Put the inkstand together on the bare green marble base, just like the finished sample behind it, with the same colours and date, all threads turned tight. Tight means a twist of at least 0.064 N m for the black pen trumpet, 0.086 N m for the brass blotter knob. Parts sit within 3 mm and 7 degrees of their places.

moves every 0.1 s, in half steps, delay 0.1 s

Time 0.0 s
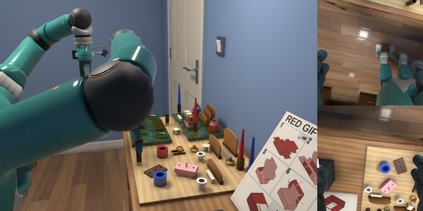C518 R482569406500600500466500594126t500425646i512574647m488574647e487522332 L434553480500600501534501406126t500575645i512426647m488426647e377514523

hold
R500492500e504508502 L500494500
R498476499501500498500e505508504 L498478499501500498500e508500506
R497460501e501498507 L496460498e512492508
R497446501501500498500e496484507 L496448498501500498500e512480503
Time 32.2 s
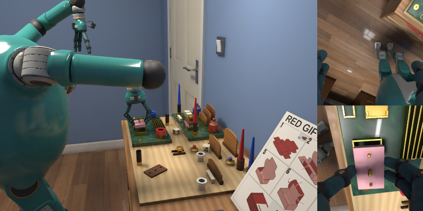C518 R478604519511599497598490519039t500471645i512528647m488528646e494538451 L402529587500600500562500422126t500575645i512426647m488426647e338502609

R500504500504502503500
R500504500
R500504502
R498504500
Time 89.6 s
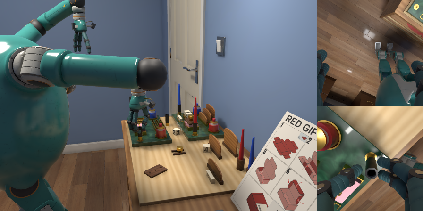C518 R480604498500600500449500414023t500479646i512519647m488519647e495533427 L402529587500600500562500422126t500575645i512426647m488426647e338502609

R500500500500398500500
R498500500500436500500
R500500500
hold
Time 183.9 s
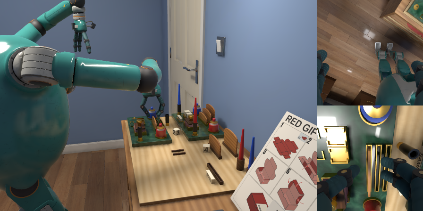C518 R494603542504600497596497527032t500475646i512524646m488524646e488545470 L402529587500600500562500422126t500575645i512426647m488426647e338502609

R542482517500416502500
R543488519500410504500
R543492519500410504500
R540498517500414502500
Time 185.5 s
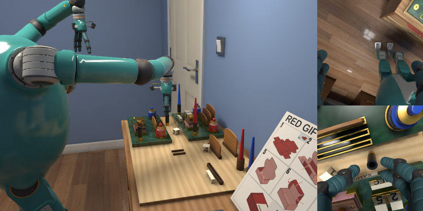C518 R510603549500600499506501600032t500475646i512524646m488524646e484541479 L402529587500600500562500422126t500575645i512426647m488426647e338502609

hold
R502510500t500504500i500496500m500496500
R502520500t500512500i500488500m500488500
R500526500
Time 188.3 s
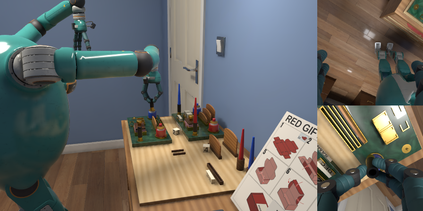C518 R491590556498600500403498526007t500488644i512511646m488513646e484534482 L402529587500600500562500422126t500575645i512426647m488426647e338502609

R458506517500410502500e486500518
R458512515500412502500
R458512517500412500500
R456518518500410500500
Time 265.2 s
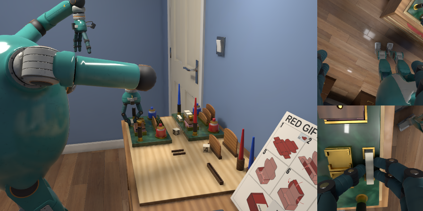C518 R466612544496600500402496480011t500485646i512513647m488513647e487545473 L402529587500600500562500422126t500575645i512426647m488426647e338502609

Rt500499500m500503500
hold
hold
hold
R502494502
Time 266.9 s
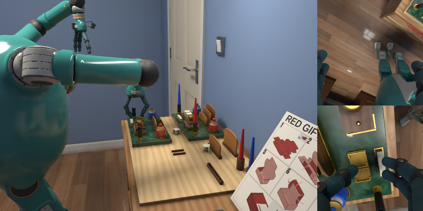C518 R475603541497600501400497501039t500471645i512527647m488528647e489540469 L402529587500600500562500422126t500575645i512426647m488426647e338502609

R619486453498580498500e519482443
R621498451498582498500e514486452
R619510453498580496500
R611528456498574498500
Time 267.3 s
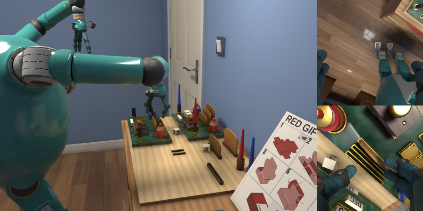C518 R501601530499600501418498557043t500470645i512529647m488529647e493537457 L402529587500600500562500422126t500575645i512426647m488426647e338502609

R596540462498564498500
R565538474498544498500
R533530488500522498500
R514516496500508498500
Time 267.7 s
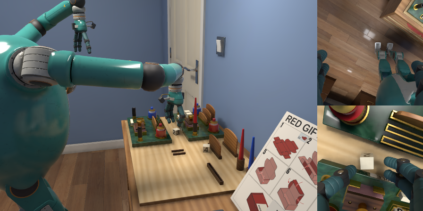C518 R519608523499600500448500585043t500470645i512529647m488529647e494540454 L402529587500600500562500422126t500575645i512426647m488426647e338502609

hold
hold
hold
R498514498t500505500i500495500m500494500
R496528497
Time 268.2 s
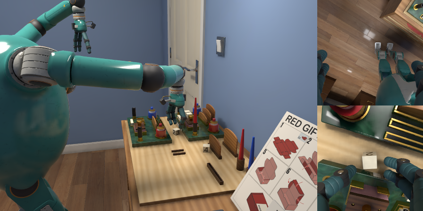C518 R520610523500600500450500586043t500470645i512529647m488529647e493541454 L402529587500600500562500422126t500575645i512426647m488426647e338502609

R496530499i500495500m500494500
R500522500t500505500i500495500m500494500
R500516500t500505500i500495500m500494500
Ri500495500m500494500
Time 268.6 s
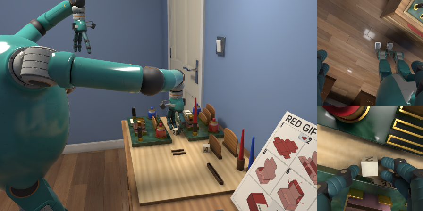C518 R519615522500600500450500586032t500475645i512524647m488523647e493544454 L402529587500600500562500422126t500575645i512426647m488426647e338502609

R500502500t500505500i500495500m500494500
Rt500502500i500495500m500494499
Rt500499500i500498500m500499499
Rt500504498i500497498m500496498
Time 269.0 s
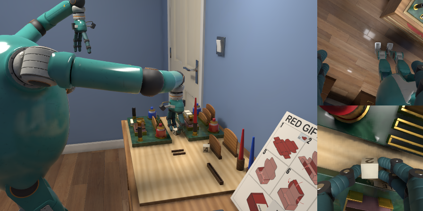C518 R519616522500600500449500586023t500479646i512520647m488518648e493545454 L402529587500600500562500422126t500575645i512426647m488426647e338502609

R500500500t500509497i500494498m500493498
R500494500t500513496i500492497m500491497
R498486500
R495476505502500500500m500491497
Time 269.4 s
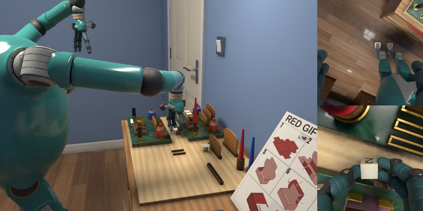C518 R519616522500600500450500586022t500479645i512518646m488518647e493545454 L402529587500600500562500422126t500575645i512426647m488426647e338502609

R485468510502504500500
R460452523506510499500
R434440538508514497500e504470500
R416440551510518497500
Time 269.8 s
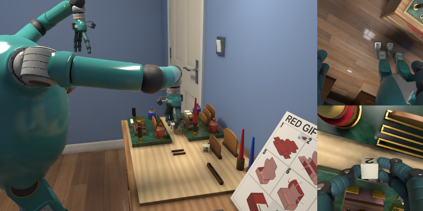C518 R515609525500600502453498588021t500480645i512518646m488518647e493542453 L402529587500600500562500422126t500575645i512426647m488426647e338502609

R402450558512522497500
R395474561512524497500
R395494563512524497500
R403516560511522495500
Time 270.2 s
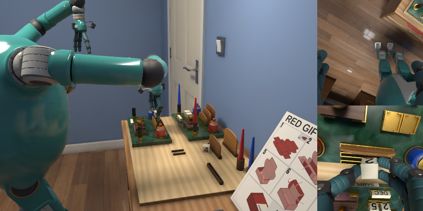C518 R495598537505599510467492594021t500480645i512518646m488518647e493538457 L402529587500600500562500422126t500575645i512426647m488426647e338502609

R416532553511518495500
R444534533508512497500
R470526516504508500500e492512519
R489514505
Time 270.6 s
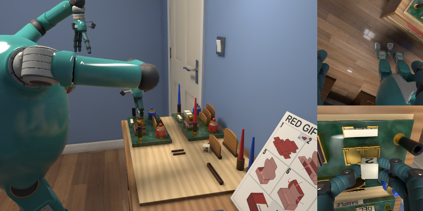C518 R477603549511598516479486597021t500480645i512518646m488518647e489544467 L402529587500600500562500422126t500575645i512426647m488426647e338502609

hold
hold
hold
R502502502500496500500
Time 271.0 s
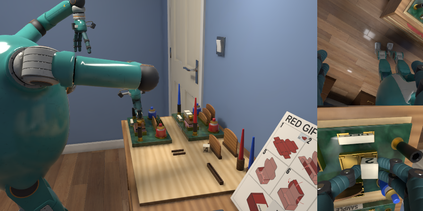C518 R476605550511598517481485597021t500480645i512518646m488518647e489544468 L402529587500600500562500422126t500575645i512426647m488426647e338502609

R502504502498492498500
R502506502
R500506500500498500500
hold
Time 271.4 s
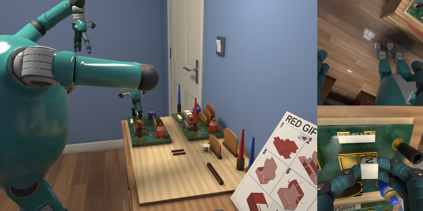C518 R476606550511598516477487596021t500480645i512518646m488518647e489544469 L402529587500600500562500422126t500575645i512426647m488426647e338502609

R498502498500500502500
R502502500496500515500
R508502501493500527500
R508502501496500521500
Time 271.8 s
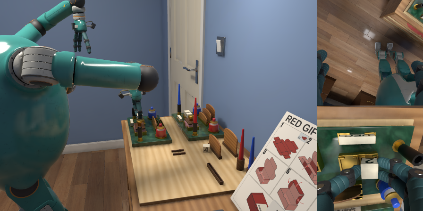C518 R476607550506599515478486596021t500480645i512518646m488518647e489545468 L402529587500600500562500422126t500575645i512426647m488426647e338502609

hold
R500502500494500499500
R500504504486500498500
R499508508481500496500
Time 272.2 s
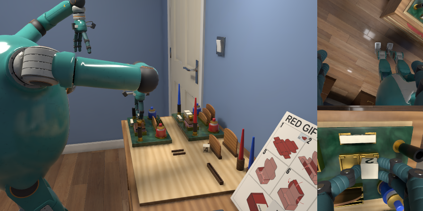C518 R477607550498599512479488597021t500480645i512519646m488518647e488545469 L402529587500600500562500422126t500575645i512426647m488426647e338502609

R499506506483500496500
R498504502490500497500
hold
R500500500
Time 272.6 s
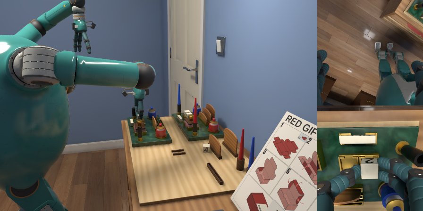C518 R476608551499600501479499598021t500480645i512519646m488518647e485544476 L402529587500600500562500422126t500575645i512426647m488426647e338502609

hold
Rt500508497i500494498m500493498
Rt500503499i500498499m500498499
Rt500499500i500501500m500501500
Rt500498500i500502500m500502500
Rt500497500i500503500m500503500
Rt500496500i500504500m500504500
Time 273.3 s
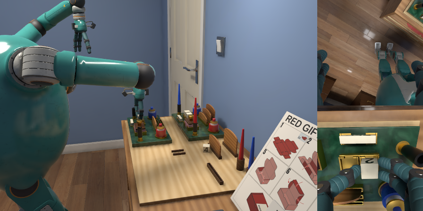C518 R476608550500600501479499598025t500478645i512520647m488519647e485544477 L402529587500600500562500422126t500575645i512426647m488426647e338502609

Rt500495500i500505500m500506500
Rt500497500
Rt500499500i500502500
hold
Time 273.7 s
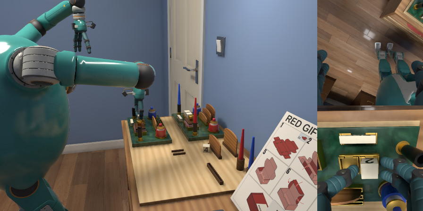C518 R476608551500600501479499598034t500473645i512524647m488524647e485544477 L402529587500600500562500422126t500575645i512426647m488426647e338502609

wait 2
R500498500
R500490500
R502482500
R504480498500498500500
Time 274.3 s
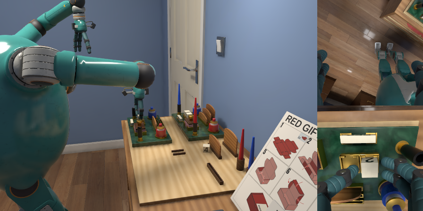C518 R476607551500600501479499598035t500474645i512525647m488526647e485544476 L402529587500600500562500422126t500575645i512426647m488426647e338502609

R509478489500494500500
R529472470498484500500
R548468452498474500500
R566472433500464500500
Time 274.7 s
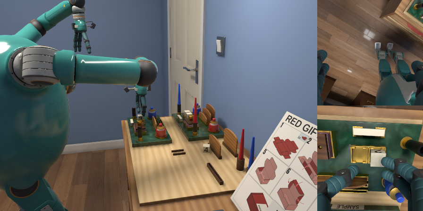C518 R481601546500600500470500595035t500474645i512525647m488526647e487541473 L402529587500600500562500422126t500575645i512426647m488426647e338502609

R577480420500456500500e530476418
R582484415500454500500
R582484415500454500500
R583488417500454500500
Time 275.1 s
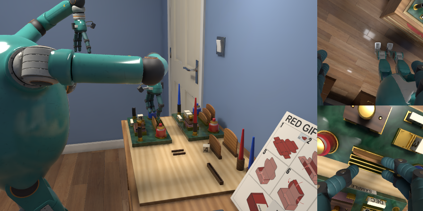C518 R498596529500600500441499581035t500474645i512525647m488526647e493536457 L402529587500600500562500422126t500575645i512426647m488426647e338502609

R583490417500454500500
R583490417500452500500
R582492415500452500500
R582496415500452498500e499482444
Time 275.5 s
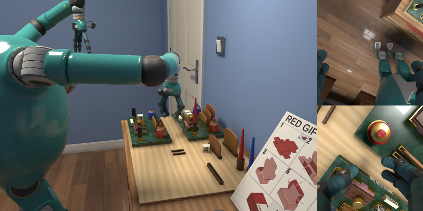C518 R516594510499600500417499556035t500474645i512525647m488526647e496533440 L402529587500600500562500422126t500575645i512426647m488426647e338502609

R584500415500454498500e498484452
R583500417500454500500e497490458
R583504417500452500500
R582506415500452498500
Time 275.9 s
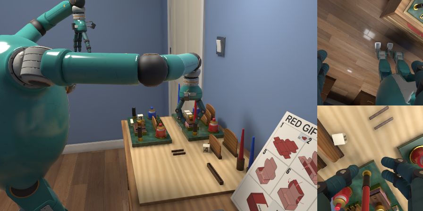C518 R534594491499600500403499524035t500474645i512525647m488526647e495531429 L402529587500600500562500422126t500575645i512426647m488426647e338502609

R582510415500454498500
R574516427500458498500
R561522438500464498500
R540522461500476498500
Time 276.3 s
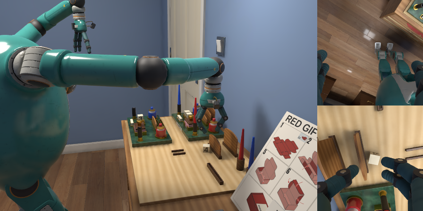C518 R550597474499600500400499491035t500474645i512525647m488526647e495532425 L402529587500600500562500422126t500575645i512426647m488426647e338502609

R520520481500488498500
R507512493498494498500
hold
R500498500500500500500
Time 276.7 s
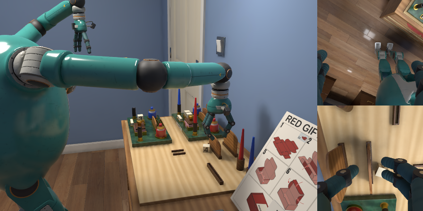C518 R554600469500600500402500482035t500474645i512525647m488526647e495534426 L402529587500600500562500422126t500575645i512426647m488426647e338502609

hold
R500502500t500504500i500496500m500495500
R500516502t500505500i500495500m500494500
R500530502i500495500
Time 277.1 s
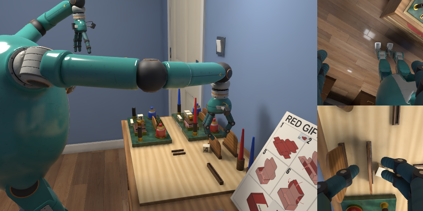C518 R554601470500600500402500482032t500475645i512524647m488524647e495534426 L402529587500600500562500422126t500575645i512426647m488426647e338502609

R500534502t500505500i500495500m500494500
R500528502t500505500i500495500m500494500
R500516500t500505500i500495500m500494500
R502508498t500505500i500495500m500494499
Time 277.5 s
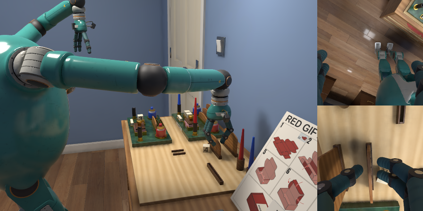C518 R554607470500600500402500482019t500481645i512518647m488517647e495537427 L402529587500600500562500422126t500575645i512426647m488426647e338502609

Rt500505500i500495500m500494499
Rt500505500i500495500m500494500
Rt500505500i500495500m500495500
Rt500505500i500495500m500495500
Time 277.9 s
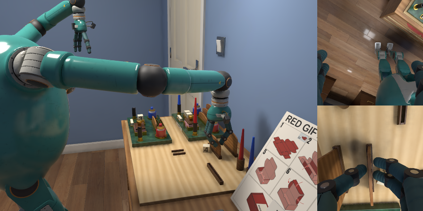C518 R555608470500600500402500482008t500487645i512512647m488511647e494538427 L402529587500600500562500422126t500575645i512426647m488426647e338502609

Rt500505500i500495500m500495500
Rt500499500i500495500m500499500
Rt500501499i500499499m500498499
Rt500505498i500497498m500495498
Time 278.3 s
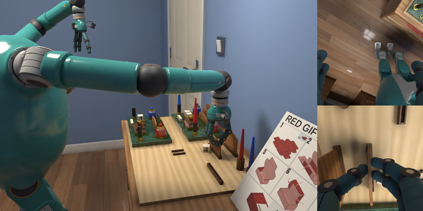C518 R555608470500600500402500482003t500488646i512508647m488508647e494538427 L402529587500600500562500422126t500575645i512426647m488426647e338502609

Rt500511496i500495497m500493497
Rt500513495i500493497m500491496
Rt500511495
R500494500i500492497
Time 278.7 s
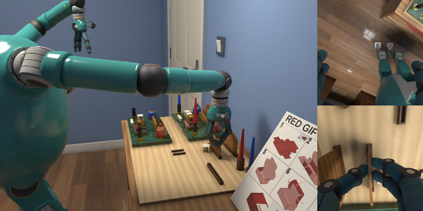C518 R555608470500600500402500482000t500491645i512508646m488508647e495538427 L402529587500600500562500422126t500575645i512426647m488426647e338502609

R500486500
R500476502
R498472500e501480496
R494472501
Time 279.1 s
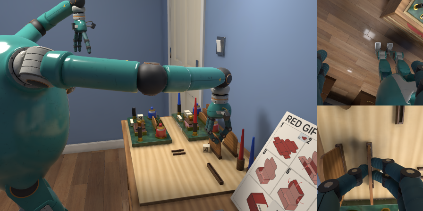C518 R555604470500600500402500482000t500491645i512508646m488508647e495536427 L402529587500600500562500422126t500575645i512426647m488426647e338502609

R485472508500500502500
R459468523499500508500
R430464539500500514500
R412468555500500518500
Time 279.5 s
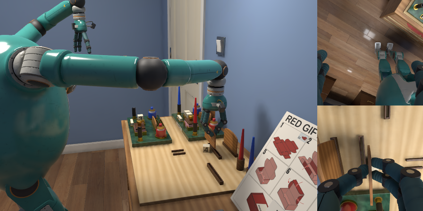C518 R548597473496600500402496482000t500491645i512508646m488508647e495532425 L402529587500600500562500422126t500575645i512426647m488426647e338502609

R404474568500498520500
R405478580501498522500e506496530
R410478588501500522500e506498546
R419478595501500522500e506504564
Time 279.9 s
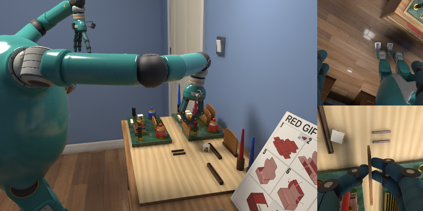C518 R527592489482598500403482482000t500491645i512508646m488508647e495531427 L402529587500600500562500422126t500575645i512426647m488426647e338502609

R426478600501498522500
R436490605499498522500
R447500607500500520500
R457526596500500518500
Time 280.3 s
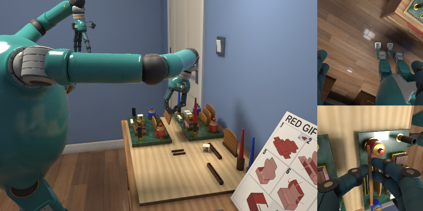C518 R512588512466594500408467481000t500491645i512508646m488508647e496533444 L402529587500600500562500422126t500575645i512426647m488426647e338502609

R468546581502498514500
R482548551501500508500
R493536525
R499520506
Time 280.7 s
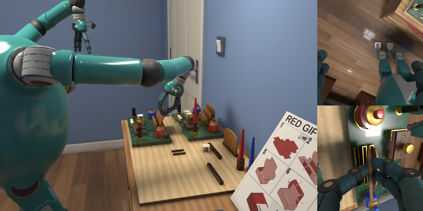C518 R506597526457591500411458481000t500491645i512508646m488508647e492539462 L402529587500600500562500422126t500575645i512426647m488426647e338502609

R500508500
hold
hold
R499504508504500501500
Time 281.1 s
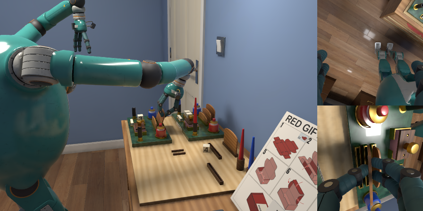C518 R505598527458591500411459481000t500491645i512508646m488508647e491540464 L402529587500600500562500422126t500575645i512426647m488426647e338502609

R498508516506500501500
R497510512
R499506504
R502504500
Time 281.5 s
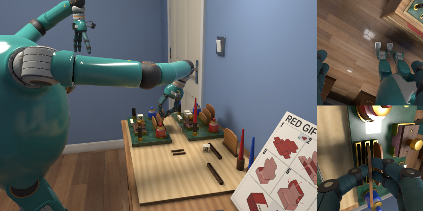C518 R505600529457590502411459480000t500491645i512508646m488508647e490541465 L402529587500600500562500422126t500575645i512426647m488426647e338502609

R502502500502500498500
R496500499503500488500e511490474
R487498496503502477500
R483498494505502471500
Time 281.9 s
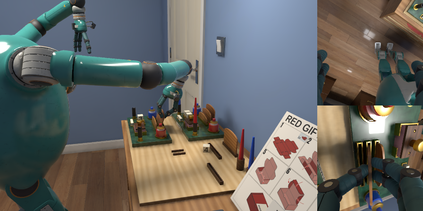C518 R505600529463593503409465479000t500491645i512508646m488508647e491541463 L402529587500600500562500422126t500575645i512426647m488426647e338502609

R481500492506502469500
R479502493508504469500
R479502494507504471500
R488500497504500481500
